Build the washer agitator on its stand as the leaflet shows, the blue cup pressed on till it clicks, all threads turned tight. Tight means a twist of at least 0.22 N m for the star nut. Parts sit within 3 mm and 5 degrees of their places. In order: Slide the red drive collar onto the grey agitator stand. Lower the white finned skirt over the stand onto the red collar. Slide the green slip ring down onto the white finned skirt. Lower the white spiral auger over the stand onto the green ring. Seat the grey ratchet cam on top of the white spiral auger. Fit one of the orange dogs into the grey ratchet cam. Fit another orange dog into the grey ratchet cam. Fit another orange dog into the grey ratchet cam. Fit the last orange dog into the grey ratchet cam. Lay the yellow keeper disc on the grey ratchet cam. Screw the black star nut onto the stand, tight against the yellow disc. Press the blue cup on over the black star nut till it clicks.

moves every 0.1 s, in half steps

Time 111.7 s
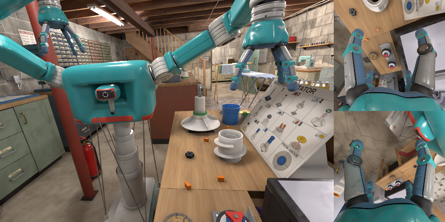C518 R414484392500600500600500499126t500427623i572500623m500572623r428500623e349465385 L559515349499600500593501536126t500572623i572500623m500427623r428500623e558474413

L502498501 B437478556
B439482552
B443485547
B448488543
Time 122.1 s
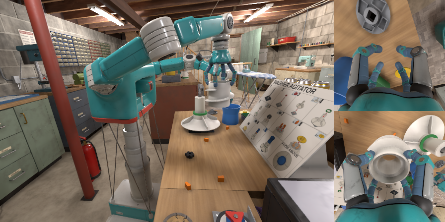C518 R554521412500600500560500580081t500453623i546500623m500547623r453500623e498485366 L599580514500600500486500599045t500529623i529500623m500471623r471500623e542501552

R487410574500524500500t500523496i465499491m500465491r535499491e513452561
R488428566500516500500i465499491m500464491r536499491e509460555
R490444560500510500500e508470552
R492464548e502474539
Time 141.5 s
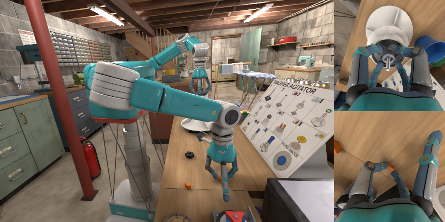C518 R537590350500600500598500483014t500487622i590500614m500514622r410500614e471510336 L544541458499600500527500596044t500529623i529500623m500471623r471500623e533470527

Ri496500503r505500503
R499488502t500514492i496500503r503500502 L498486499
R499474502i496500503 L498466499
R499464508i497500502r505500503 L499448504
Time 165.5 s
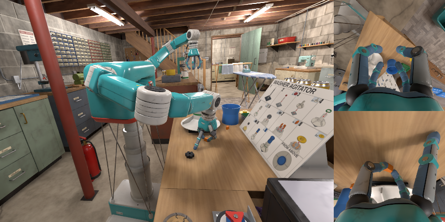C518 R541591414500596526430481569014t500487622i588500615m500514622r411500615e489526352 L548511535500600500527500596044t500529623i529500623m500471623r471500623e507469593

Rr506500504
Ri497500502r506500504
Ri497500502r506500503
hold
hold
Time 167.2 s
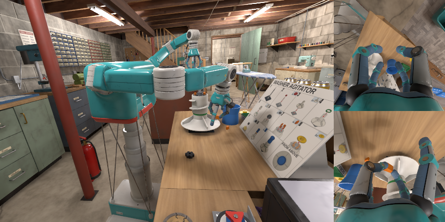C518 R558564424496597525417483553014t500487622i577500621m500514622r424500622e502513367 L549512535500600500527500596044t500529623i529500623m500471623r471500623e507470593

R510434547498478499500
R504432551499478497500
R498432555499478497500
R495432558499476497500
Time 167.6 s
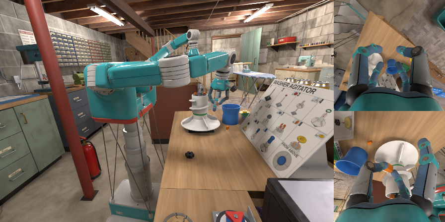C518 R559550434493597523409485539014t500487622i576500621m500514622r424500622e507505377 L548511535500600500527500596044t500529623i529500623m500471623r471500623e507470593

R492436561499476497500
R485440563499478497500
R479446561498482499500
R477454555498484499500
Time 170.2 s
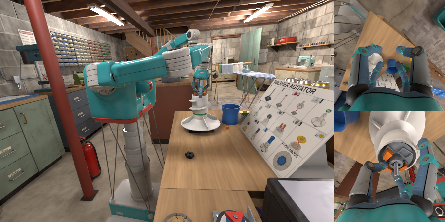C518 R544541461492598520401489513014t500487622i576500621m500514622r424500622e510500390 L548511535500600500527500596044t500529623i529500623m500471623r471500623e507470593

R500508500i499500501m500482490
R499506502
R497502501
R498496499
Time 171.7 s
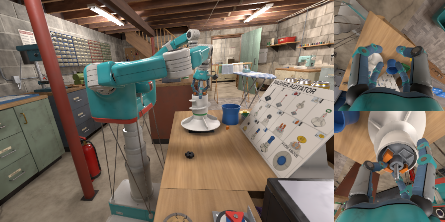C518 R544543462492598520401489513019t500485623i575500622m500517622r424500622e510501390 L548512535500600500527500596044t500529623i529500623m500471623r471500623e507470593

Rt500494500i512500494m500505500r489500494
Rm500503501r487500492
R498494499i511500493m500502501r488500492
R498478499i506500495r489500492
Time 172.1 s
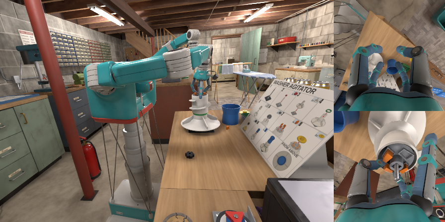C518 R544542462492598520401489513029t500479623i587500616m500521623r413500615e510501390 L548512535500600500527500596044t500529623i529500623m500471623r471500623e507470593

R498456499499500497500i504500497m500501500
R496434500489500494500t500499501i505500496r495500496
R492418499478502491500r497500498
R489414500474502490500
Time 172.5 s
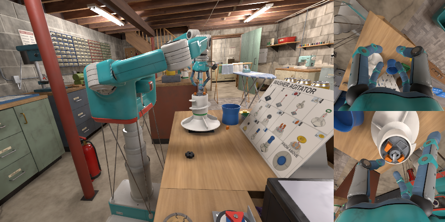C518 R543530461495599512401494514031t500478623i590500614m500522623r405500609e509492394 L549511535500600500527500596044t500529623i529500623m500471623r471500623e507470593

R487420499478500490500i503500497
R488438498485500494500
R491454496493500497500i504500497r499500499e489462513
R494474498496500499500e492478503
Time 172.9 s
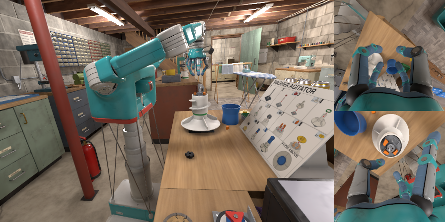C518 R541516460500600501401500515031t500478624i589500614m500522623r405500610e507481399 L548512535500600500527500596044t500529623i529500623m500471623r471500623e507470593

hold
R498498499i503500497
Ri503500497
Ri503500497
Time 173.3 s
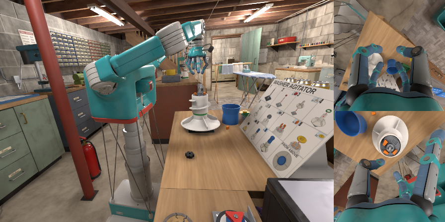C518 R541515460500600500401500515031t500478624i592500612m500522623r405500610e507480399 L549512535500600500527500596044t500529623i529500623m500471623r471500623e507469593

hold
Ri503500497 B499500498
B497500490
B493500476
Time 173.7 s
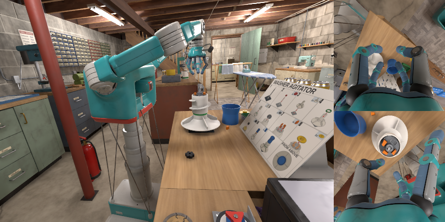C518 R541515459500600500401500516031t500478624i592500612m500522623r405500610e505480399 L549512534500600500528500596044t500529623i529500623m500471623r471500623e507469593

L496496499 B489500462
R494496500 B486499451
B484498441
R501498498 L503500499 B481497431
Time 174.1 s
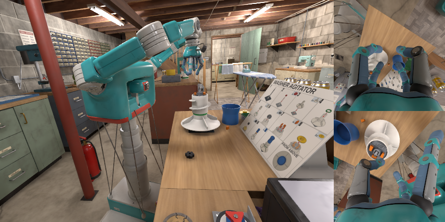C518 R531515449500600500404500529031t500478624i592500613m500522623r405500610e491480394 L550511522500600500541500591044t500529623i529500623m500471623r471500623e516469586

B479496421
R498498499 L498496499 B478494411
R498498499 B477493403
B478492399
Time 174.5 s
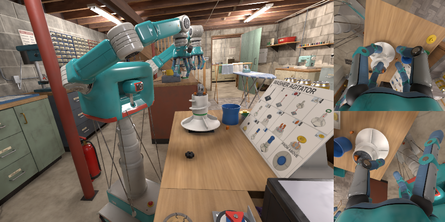C518 R516515436500600500412500547031t500478624i592500613m500522623r405500610e467480391 L548511505500600500557500582044t500529623i529500623m500471623r471500623e526469575

B480490400
L500500500 B482488406
B485486413
L500498500 B488484422
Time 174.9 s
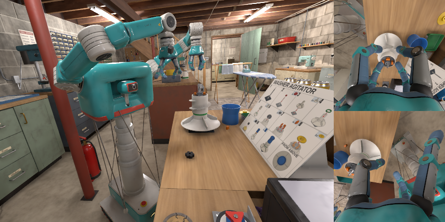C518 R501515426501600500422501562031t500478624i592500613m500522623r405500610e443480390 L545511487500600500571500570044t500529623i529500623m500471623r471500623e537469560

B491482434
B494481449
L501498503 B498479468
R502498501 B501478477
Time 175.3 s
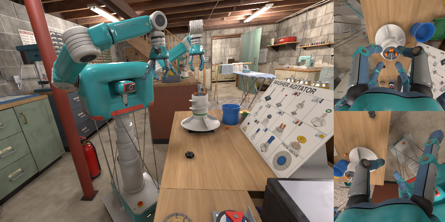C518 R493515419501600500429500571031t500478624i592500613m500522623r405500610e430480391 L543511475500600500579500562044t500529623i529500623m500471623r471500623e544469547

B502477475
B502476466
B502475454
R498498499 B503473448
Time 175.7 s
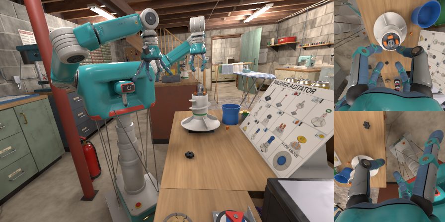C518 R484515410500600500439501579031t500478624i592500613m500522623r405500610e420480390 L542511458500600500586500551044t500529623i529500623m500471623r471500623e551469532

B503472446
L499498497 B503470455
L499498502 B502468470
B501466486
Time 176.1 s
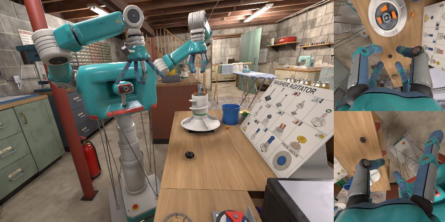C518 R474515399500600500451500587031t500478624i592500613m500522623r405500610e405480390 L538512439500600500593500538044t500529623i529500623m500471623r471500623e559469508

L500498504
hold
L498496506
hold
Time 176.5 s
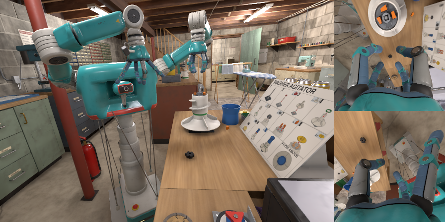C518 R475515399500600500451500587031t500478624i592500613m500522623r405500610e405480390 L538512440500600500593500538044t500529623i529500623m500471623r471500623e559469508

hold
hold
hold
hold
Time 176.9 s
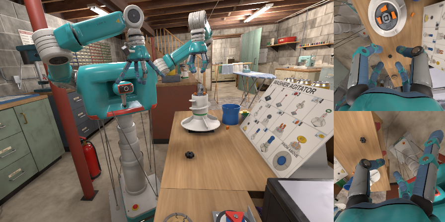C518 R475515399500600500451500587031t500478624i592500613m500522623r405500610e406480390 L538512440500600500593500538044t500529623i529500623m500471623r471500623e559469508

L508508484500496500500t500498500i498500500m500502500r502500500 B500500500
L517520468501490498500t500496500i496500500m500504500r505500500
L524530460503482497500i496500500
R496498500 L526532461503474497500t500496500i496500500m500504500r505500500
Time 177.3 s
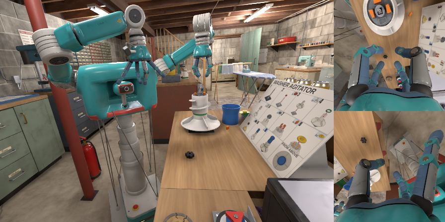C518 R475516399500600500451500587031t500478624i592500613m500522623r405500610e406480389 L543517433501600502588498547037t500525623i526500623m500474623r475500623e559470503

L526536465502468494500t500497499i495500498m500505498r505500498
L533544470504462495500t500484493i477500489m500523489r524500488
L535548475506458496500t500495499i493500498m500507498r508500498
L537548482506456496500t500486494i480500490m500520490r521500489e499508474
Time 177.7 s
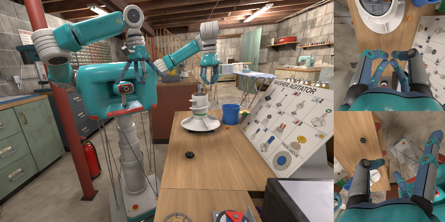C518 R475516399500600500451500587031t500478624i592500613m500522623r405500610e405480389 L550527426504600506571493570014t500515620i512500618m500488618r489500618e559472495

R500496504 L536552490506452496500t500508504i511500506m500489506r488500506
L540556496506446496500
L544564502510442497500m500487506
L545566504511440498500
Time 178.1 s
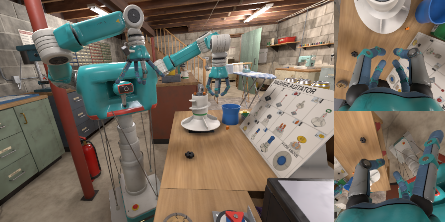C518 R475515399500600500451500587031t500478624i592500613m500522623r405500610e406480390 L559540426502599514537486592029t500522623i521500623m500479623r480500623e560476490

R499498502 L544570508511436498500
L544572515511434500500i501500500e505526481
L545574522510434502500
L544572525510434502500
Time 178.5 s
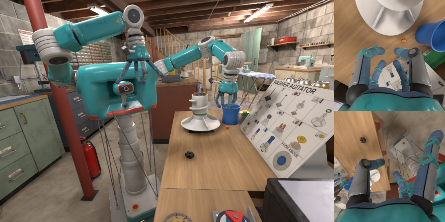C518 R475515399500600500451500587031t500478624i592500613m500522623r405500610e406480390 L569557429492597521489478597031t500522623i522500623m500478623r478500623e561482486

L540572530511438504500
L536570535509444505500
L530566539507452505500
L527560542505460504500
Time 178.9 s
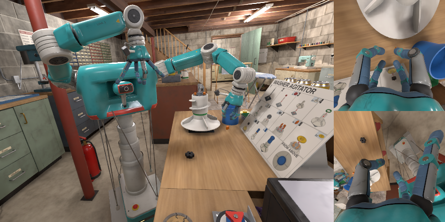C518 R475515399500600500451500587031t500478624i592500613m500522623r405500610e406480390 L576572436480595523453470583031t500522623i522500623m500478623r478500623e564491486

L520552542503472503500
L514544542501484503500e507514520
L505532536500492500500
L502522529
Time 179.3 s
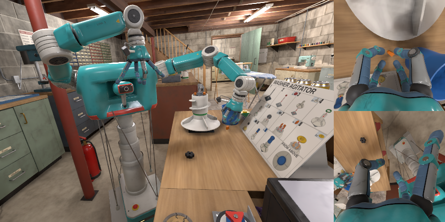C518 R475515399500600500451500587031t500478624i592500613m500522623r405500610e406480390 L579581444476595521444469577031t500522623i522500623m500478623r478500623e566495491

L500510517
hold
hold
L497496501
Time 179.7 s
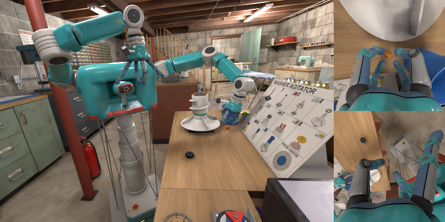C518 R475515399500600500451500587031t500478624i592500613m500522623r405500610e406480390 L579582446476595521444469577031t500522623i522500623m500478623r478500623e566495492

hold
L499498502
hold
hold
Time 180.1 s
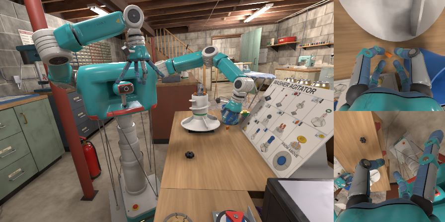C518 R475515399500600500451500587031t500478624i592500613m500522623r405500610e406480390 L579582446477595521444469577031t500522623i522500623m500478623r478500623e566495492

L503510503504500495500
L507524503508500490500
L506530502505500491500
L502528501t500496500i496500500m500503500r504500500
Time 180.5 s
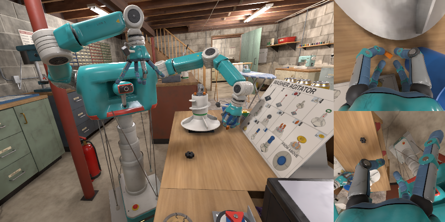C518 R475515399500600500451500587031t500478624i592500613m500522623r405500610e406480390 L580588446481595525443469576031t500522623i522500623m500478623r478500623e566497489

L499522502t500495500i495500500m500504500r505500500
L497514501500500500500i495500500m500504500r505500500
L497506501t500495500i495500500m500504500r505500500
Lt500495500i495500500m500504500r505500500
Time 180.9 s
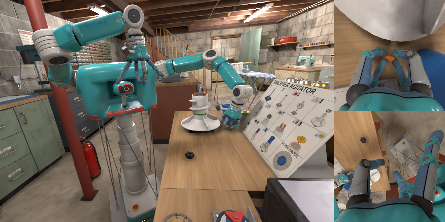C518 R475515399500600500451500587031t500478624i592500613m500522623r405500610e406480390 L580591446481595525443469576021t500516623i517500623m500483623r484500623e566500488

Lt500495500i495500500m500505500r505500500
Lt500495500i494500500m500505500r506500500
Lt500495500i499500499m500505500r501500499
Lm500505500
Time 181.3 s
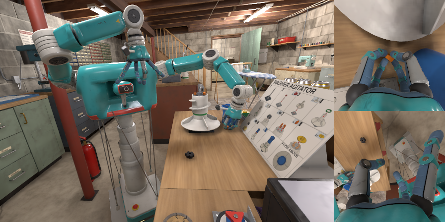C518 R475515399500600500451500587031t500478624i592500613m500522623r405500610e406480390 L580591446481595525443469576010t500511624i515500624m500488623r485500624e566500488

Lt500497498i493500496m500503498r508500496
Lt500493496i484500493m500510494r516500493
Lt500489493i478500489m500516490r522500489
Lt500488493i478500488m500516490r523500488
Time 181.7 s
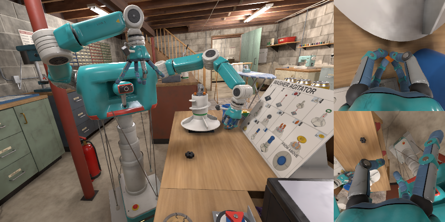C518 R475515399500600500451500587031t500478624i592500613m500522623r405500610e406480390 L580591446481595525443469576006t500510622i513500623m500491622r487500624e566500488

L499494502r523500487
L500480500r522500487
L498464495
L492460482
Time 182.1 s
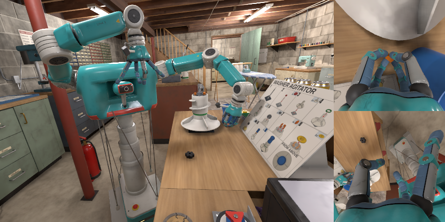C518 R475515399500600500451500587031t500478624i592500613m500522623r405500610e406480390 L580586445481595524443469576006t500509622i513500623m500491622r487500624e566498489

L484468464
L474476439e485496449
L467482419e476500433
L462488404
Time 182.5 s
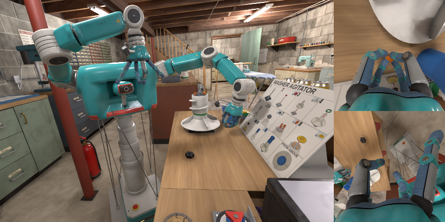C518 R475515399500600500451500587031t500478624i592500613m500522623r405500610e406480390 L574582431481595525443469576006t500509622i513500623m500491622r487500624e563497480

L458494396
L459502401
L462510409
L466518425
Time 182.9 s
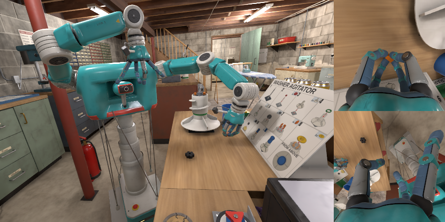C518 R475515399500600500451500587031t500478624i592500613m500522623r405500610e406481390 L565583409481595525443469576005t500509622i513500623m500491622r487500624e554505461

L475522443t500489493m500514492
L486522465
L493522480500500500500
L497514492
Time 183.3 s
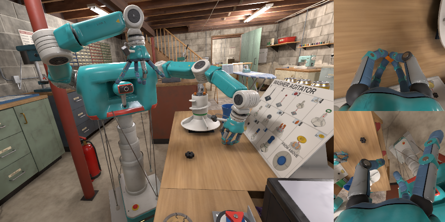C518 R475515399500600500451500587031t500478624i592500613m500522623r405500610e406480390 L562589402481595525443469576005t500509622i513500623m500491622r487500624e546514452

hold
hold
hold
L499498502
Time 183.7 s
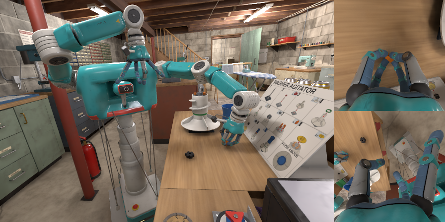C518 R475515399500600500451500587031t500478624i592500613m500522623r405500610e406480390 L562589402481595525443469576005t500509622i513500623m500491622r487500624e545514452

L499504502
L499508502
L499508502
L499508502
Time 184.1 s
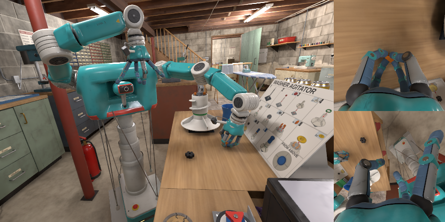C518 R475515399500600500451500587031t500478624i592500613m500522623r405500610e406481390 L562591402481595525443469576005t500509622i513500623m500491622r487500624e545516452

L499508502
L499496502
hold
hold
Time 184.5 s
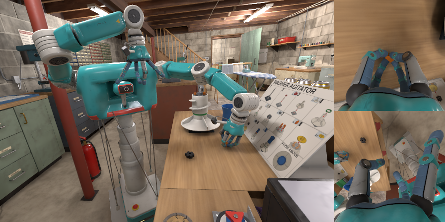C518 R475515399500600500451500587031t500478624i592500613m500522623r405500610e406481390 L562591402481595525443469576005t500509622i513500623m500491622r487500624e545516452

hold
Lm500513492r523500486
hold
Lt500494497i489500495m500507496r512500494
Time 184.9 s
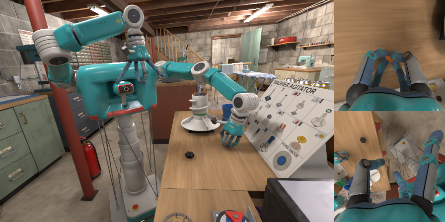C518 R475515399500600500451500587031t500478624i592500613m500522623r405500610e406481390 L562591402481595525443469576006t500509622i513500623m500491622r487500624e545516452

L499496502500498500500t500500501i499500500m500501500r501500500
Lt500502500i501500500m500499500r499500500
L500496500t500503500i503500500m500497500r498500500
Lt500503499i503500499m500496499r497500499
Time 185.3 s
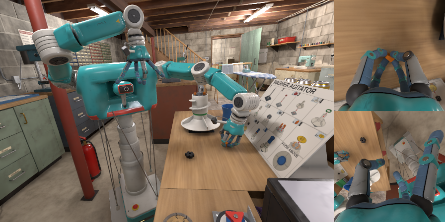C518 R475515399500600500451500587031t500478624i592500613m500522623r405500610e406481390 L562590402481595525442469575011t500512623i516500624m500488622r484500624e545516452

L499496502t500508500i507500499m500492500r493500499
Lt500508500i507500499m500491501r493500499
L499496502t500507500i505500500m500492501
L499494502t500504500m500495501
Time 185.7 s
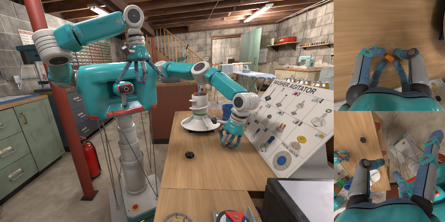C518 R475515399500600500451500587031t500478624i592500613m500522623r405500610e406481390 L562590402481595525442469575028t500521623i522500623m500480623r478500623e545516452

L499484502r499500500
L499472502
L497468501
L499470502
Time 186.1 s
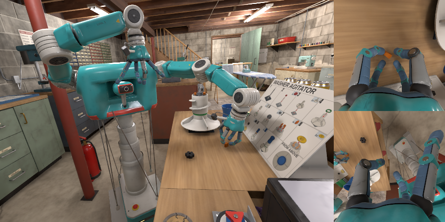C518 R475515399500600500451500587031t500478624i592500613m500522623r405500610e406480390 L562585402481595525442469575030t500522623i522500623m500478623r478500623e546513453

L499482502
L499492502
hold
hold
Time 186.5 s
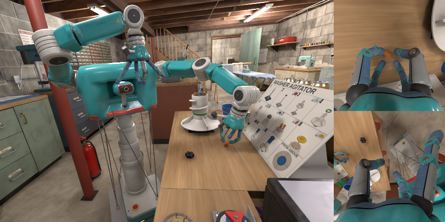C518 R475515399500600500451500587031t500478624i592500613m500522623r405500610e406481390 L562584402481595525442469575030t500522623i522500623m500478623r478500623e546511453

Lt500503501i504500501m500497501r496500502
Lt500515505i515500504m500485504r485500504
Lt500532505i549500500m500467504r451500500
Lt500540501i558500493m500456500r442500492
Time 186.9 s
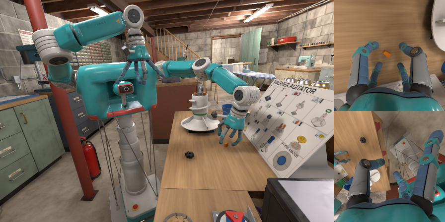C518 R475515399500600500451500587031t500478624i592500613m500522623r405500610e406481390 L562584402481595525442469575072t500544628i550500628m500458628r450500628e546511453

Lt500534496i550500487m500462496r447500485
Lt500522495i529500487r466500483
Li514500492
Li511500492r491500493
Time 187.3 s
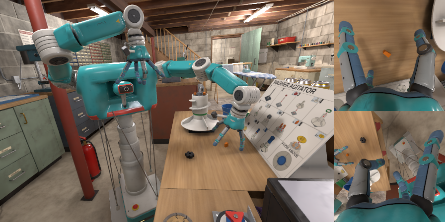C518 R475515399500600500451500587031t500478624i592500613m500522623r405500610e406481390 L562584402481595525442469575126t500572624i590500614m500429623r408500611e546511453

Li508500493r495500496
Li505500496m500499500
L499488502496514499500
L497474501493534497500i502500498
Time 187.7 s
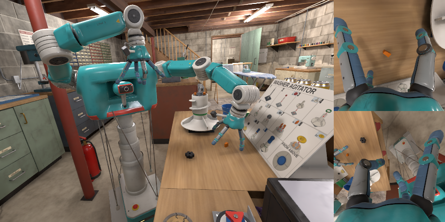C518 R475515399500600500451500587031t500478624i592500613m500522623r405500610e406481390 L562583402484596524448471580126t500573623i594500610m500427623r404500608e547510453

L497468501489554494500i503500498
L497472501487570495500e513456518
L499476502484578496500e515456523
L499478504484580498500e520464527
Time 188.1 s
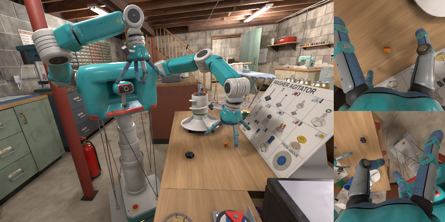C518 R475515399500600500451500587031t500478624i592500613m500522623r405500610e406480390 L562578402499598519495481598126t500573623i596500609m500427623r404500608e550501458

L498484506485580501500e521474534
L499490504484578502500e521482534
L499500504485578507500e521490536
L499508504484580509500t500499500m500501500
